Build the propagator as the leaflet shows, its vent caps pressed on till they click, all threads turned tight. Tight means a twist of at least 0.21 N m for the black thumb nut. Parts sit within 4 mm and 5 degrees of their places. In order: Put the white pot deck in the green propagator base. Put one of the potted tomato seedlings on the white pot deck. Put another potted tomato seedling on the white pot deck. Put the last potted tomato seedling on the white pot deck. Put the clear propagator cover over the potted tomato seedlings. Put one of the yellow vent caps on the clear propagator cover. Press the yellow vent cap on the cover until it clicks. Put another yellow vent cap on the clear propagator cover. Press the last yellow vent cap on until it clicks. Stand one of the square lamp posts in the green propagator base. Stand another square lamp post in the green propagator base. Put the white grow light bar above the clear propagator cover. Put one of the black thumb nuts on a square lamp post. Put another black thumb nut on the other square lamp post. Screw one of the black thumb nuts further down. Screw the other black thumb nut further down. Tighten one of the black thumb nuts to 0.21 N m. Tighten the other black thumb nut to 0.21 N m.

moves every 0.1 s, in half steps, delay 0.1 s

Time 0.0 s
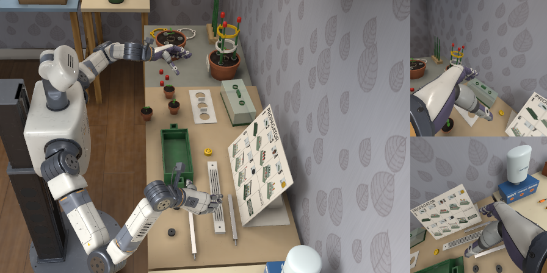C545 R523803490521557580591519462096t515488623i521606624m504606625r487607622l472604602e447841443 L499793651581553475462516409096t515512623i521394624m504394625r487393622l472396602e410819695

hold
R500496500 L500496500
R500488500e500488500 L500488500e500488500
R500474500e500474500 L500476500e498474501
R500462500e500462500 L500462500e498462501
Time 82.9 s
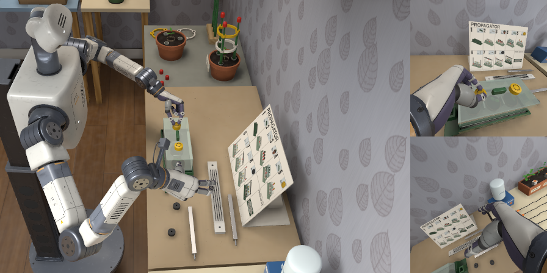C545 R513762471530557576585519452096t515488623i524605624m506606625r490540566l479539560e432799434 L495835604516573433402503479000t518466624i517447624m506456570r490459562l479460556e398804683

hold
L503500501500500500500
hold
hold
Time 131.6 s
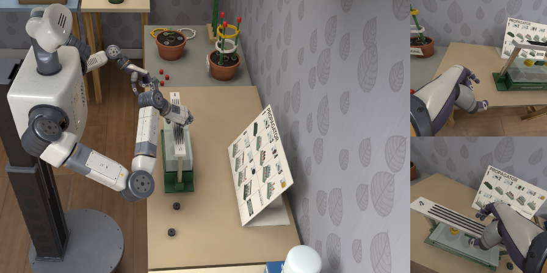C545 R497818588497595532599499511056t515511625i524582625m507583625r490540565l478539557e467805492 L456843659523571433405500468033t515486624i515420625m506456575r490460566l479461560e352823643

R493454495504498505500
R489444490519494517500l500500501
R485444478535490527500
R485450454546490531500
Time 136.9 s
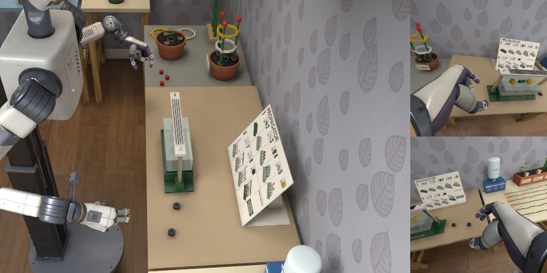C545 R452804469525571566594500465056t515511625i524582625m507583625r490540566l478539559e339778470 L456803659523571433405500468033t515486624i515420625m506456575r490460566l479461560e352785644

R500472500e501462506 L500472500e502462495
R500484500e502476504 L500484500e500476496
hold
hold
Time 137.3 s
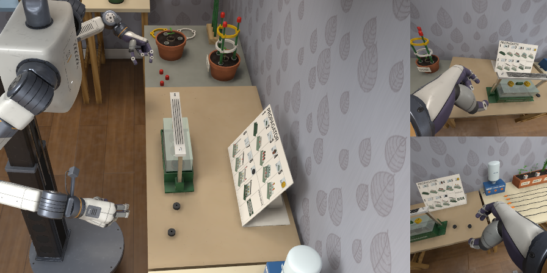C545 R452800469525571566594500465056t515511625i524582625m507583625r490540566l478539559e340773471 L456800659523571433405500468033t515486624i515420625m506456575r490460566l479461560e352780643

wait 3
Lt500501500i500499500
Lt500506501i502492501m499500511
Lt500516501i505484501m499488533
Lt500522499i507478499m499459547
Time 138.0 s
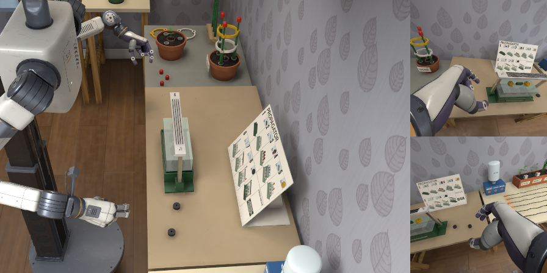C545 R452800469525571566594500465056t515511625i524582625m507583625r490540566l478539559e340773470 L456800659523571433405500468038t515489625i516415626m505457581r490460566l479461560e352780643

R500500500 Lt500520498i506485499m501445538
Li504490498m501451517
Lm501472502
hold
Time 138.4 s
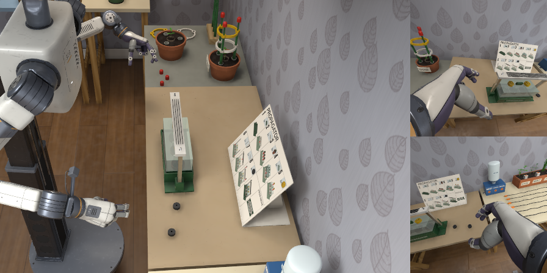C545 R452800469525571566594500465056t515511625i524582625m507583625r490540566l478539559e340773470 L456800659523571433405500468096t515512623i523396625m506400626r490460566l479461560e352780643

hold
L501508475494500505500t500494501i500504501m500503500
L503518447486500511500t500484501i500512501m500512500
L505528418476500520500t500484501i500513501
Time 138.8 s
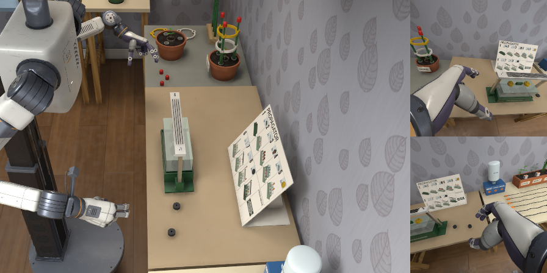C545 R452800469525571566594500465056t515511625i524582625m507583625r490540566l478539559e340773471 L456801656521569431405497468096t515509624i523397625m506396625r490460566l479461560e352780642

L507534399470502525500t500487500i500511500m500511500
L508538387468502526500t500494500i500510500m500512500
L506540384472504525500t500493500i500509500m500512500
L507540381478508524500t500492500i500501500m500501500r500500499
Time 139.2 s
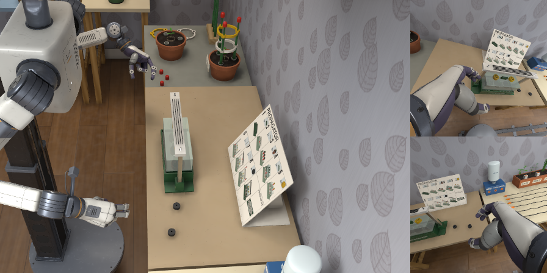C545 R452800469525571566594500465056t515511625i524582625m507583625r490540566l478539559e340773471 L457807634510556418408475472065t515493624i523413626m506412626r490460566l479461560e353783638

L506538379485512525500t500496500i500503500m500503500r499500500e524522477
L507536381490514525500t500496500m500503500e531526476
L510538382491516522500t500491500i500506500m500508499r500500497l500500498e537528476
L510538382495516518500t500499500i500500499m500501500r501500500l500501500e538526477
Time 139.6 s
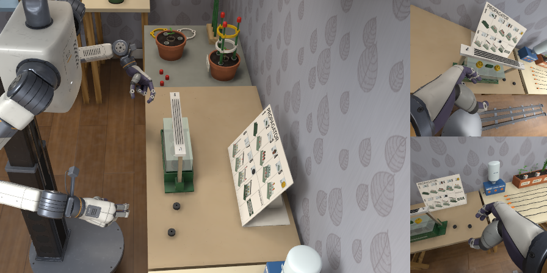C545 R452800469525571566594500465056t515511625i524582625m507583625r490540566l478539559e340773471 L458815609493547412412456483055t515487624i523417626m506417626r490460566l479461560e359788633

L508536378501518515500t500504500i500500499r500500501e539520499
L506536379507522514500i500499500l500500501e550522503
L506536379511524514500
L508534378512522512500t500501500e569528487
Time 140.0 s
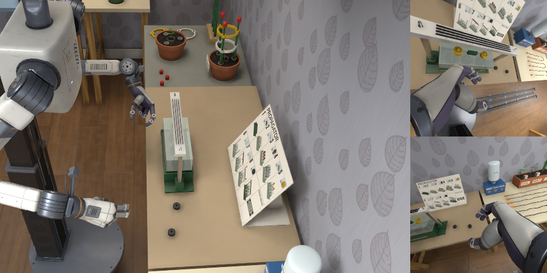C545 R452800469525571566594500465056t515511625i524582625m507583625r490540566l478539559e340773471 L459823584475546415416446495056t515488624i523418625m506417626r490460566l479461560e370793631

L510534378515522508500e574524489
L508534378521524501500e581522488
L506532375526526494500e591520481
L505532376530526492500e606514485
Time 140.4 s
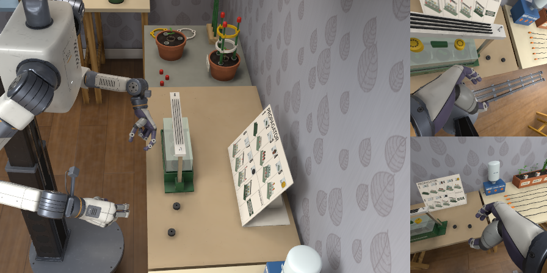C545 R452800469525571566594500465056t515511625i524582625m507583625r490540566l478539559e340773471 L461831558459555427418442502056t515489624i523418625m506417626r490460566l478461560e387798628

L505532373529524491500e623508483
L505536378528520484500e617502466
L511538384528518480500e588500433
L535548412530520475500e572496419
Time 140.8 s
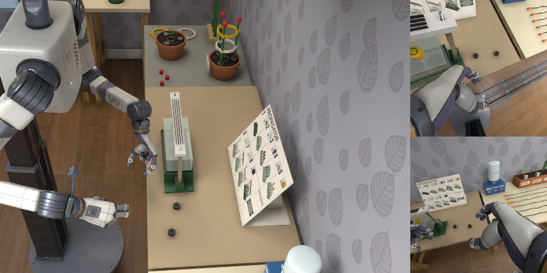C545 R452800469525571566593501465056t515511625i524582625m507583625r490540566l478539559e340773471 L462839533455572448414449504056t515489624i523418625m506417626r490460566l478461560e410799620

L564560440531520472500e573490425
L587568474528518471500
L596570492527518469500
L589566501528520462500
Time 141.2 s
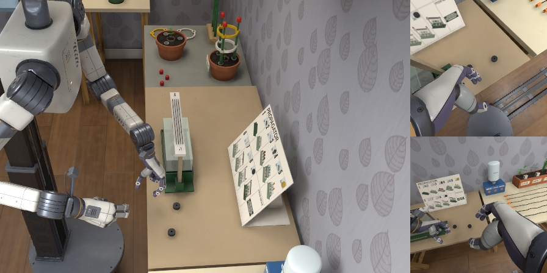C545 R452800469525571566593500465056t515511625i524582625m507583625r490540566l478539559e340773471 L477852523465589471407465508056t515489624i523418626m506417626r490460566l478461560e425796607

L578558500529520455500e558474472
L564550500527518458500e564470480
L555542500521516465500e558468479
L543536502515510475500e542474477
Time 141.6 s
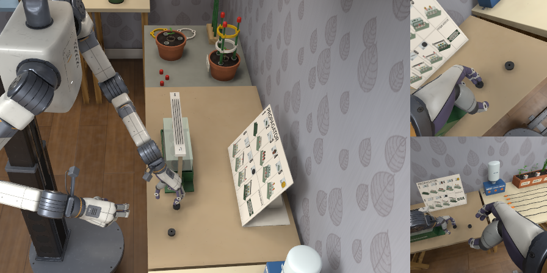C545 R452800469525571566594500465056t515511625i524582625m507583625r490540566l478539559e340773471 L494864524489599494402490517056t515489624i523418626m506417626r490460566l478461560e437790601

L532526502509506482500e530480479
L519514502505504491500e516488488
Le506496495
hold
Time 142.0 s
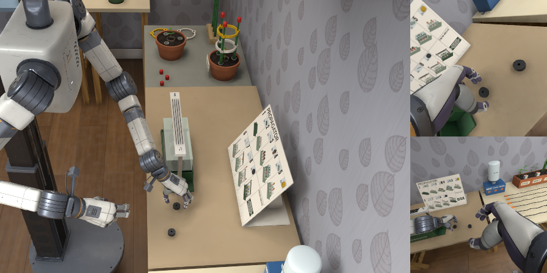C545 R452800469525571566594501465056t515511625i524582625m507583625r490540566l478539559e340773471 L500869525500600500402500521056t515489624i523418626m506417626r490460566l478461560e442787598

hold
L498514501t500494500i500506500m500506500e505496493
L498528501t500488500i500512500m500512500e510492489
L500524500t500488500i500512500m500512500e510492489
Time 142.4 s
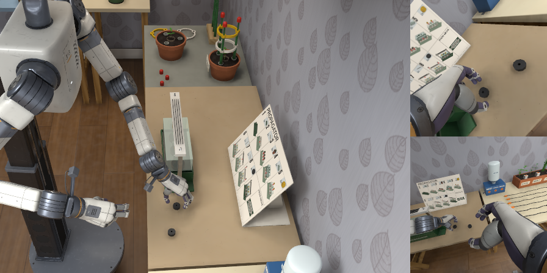C545 R452800469525571566594500465056t515511625i524582625m507583625r490540566l478539559e340773471 L500871525500600500402500521050t515486624i523421626m506420626r490460566l478461560e443786597

L500514500t500489500i500513500m500513500e507494492
Lt500490500i500512500m500512500e505496497
Lt500490500i500506500m500506500
Lt500500499i500501499m500501499
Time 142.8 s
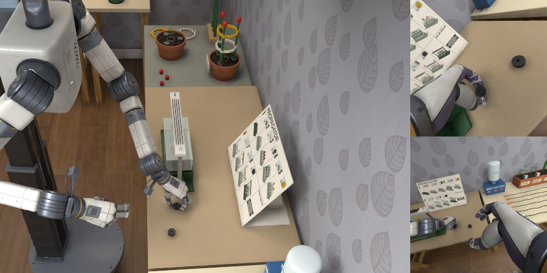C545 R452800469525571566594500465056t515511625i524582625m507583625r490540566l478539559e340773471 L500874524500600500402500521024t515474625i524436626m506435626r490460566l478461560e444786596

Lt501494498i500502499m500503498r500500499l501500499
Lt501489496i499506498m500506497r500500497l501500497
Lt501486496i499507498m500507497
Lr500500497
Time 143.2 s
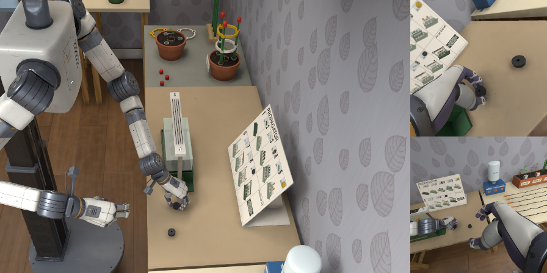C545 R452800469525571566594500465056t515511625i524582625m507583625r490540566l478539559e340773471 L500874525500600500402500521022t515473624i524436625m506435625r490460564l479461558e444786596

Lt501486497i499508498m500508498r500500497l501500497
hold
Lm500508497r500500497
R503504501500498500500 Li499507498r500499497l500500498
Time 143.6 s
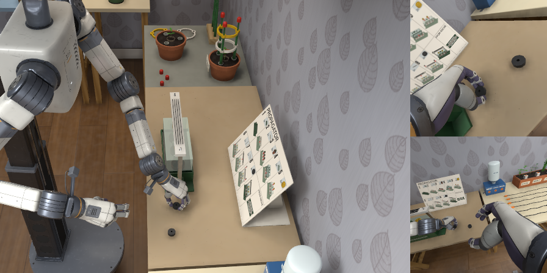C545 R452800469525571566594500465056t515511625i524582625m507583625r490540566l478539559e340773471 L500874525500600500402500521021t515473624i524437625m506436626r490460561l479461555e444786596

R515522508495490498500 L500498500
R533544517488478494500 L498492501
R550566525480462490500 L493474503r500499498l500499498
R559580531474450488500 L483454506500496500500
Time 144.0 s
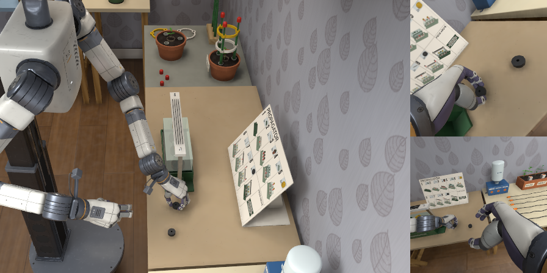C545 R456806471519574565597496475056t515511625i524582625m507583625r490540566l478539559e347777466 L499872525500600500402500521021t515473624i524438625m507436625r490459559l479461553e444786599

R562584532472446487500 L460432513498484501500
R560582533471444485500 L434418520496472502500t502485496r500499499l500499499e481518558
R554578534471442485500 L419410526495464503500e472520553
R551576533469442486500 L413408531495462503500e464520544
